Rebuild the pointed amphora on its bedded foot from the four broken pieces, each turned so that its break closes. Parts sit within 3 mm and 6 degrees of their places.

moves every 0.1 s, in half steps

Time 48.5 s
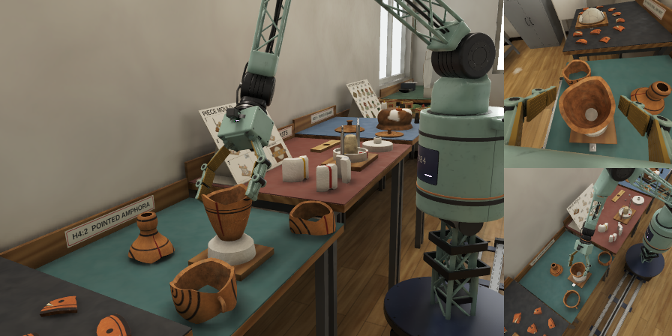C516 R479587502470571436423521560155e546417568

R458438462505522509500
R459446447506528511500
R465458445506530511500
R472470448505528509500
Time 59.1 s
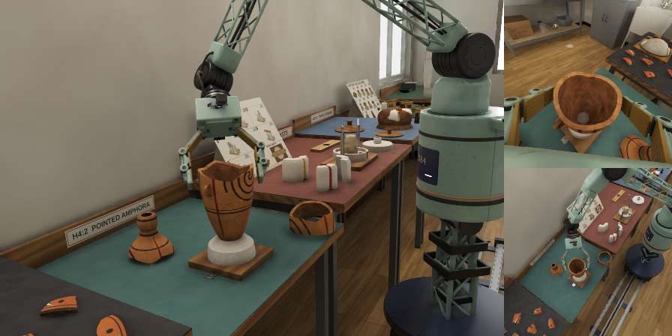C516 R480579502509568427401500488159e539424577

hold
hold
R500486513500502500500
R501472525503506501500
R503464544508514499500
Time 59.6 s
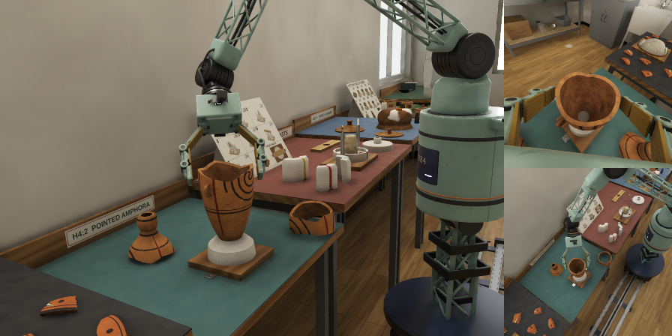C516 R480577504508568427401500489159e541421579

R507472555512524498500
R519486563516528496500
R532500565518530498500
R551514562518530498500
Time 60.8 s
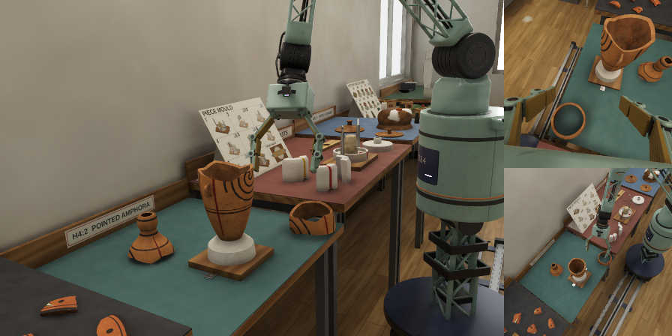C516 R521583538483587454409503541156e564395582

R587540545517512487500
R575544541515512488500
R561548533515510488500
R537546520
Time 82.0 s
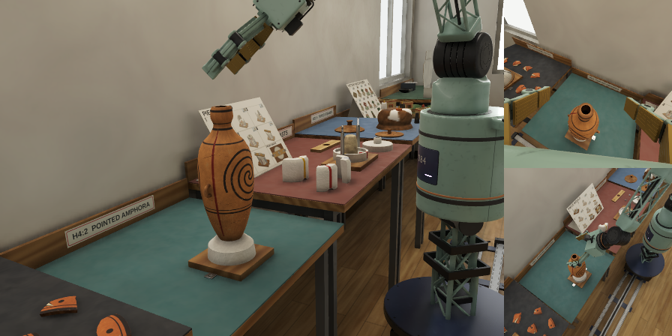C516 R481514503428567516522501598175e607377547

done
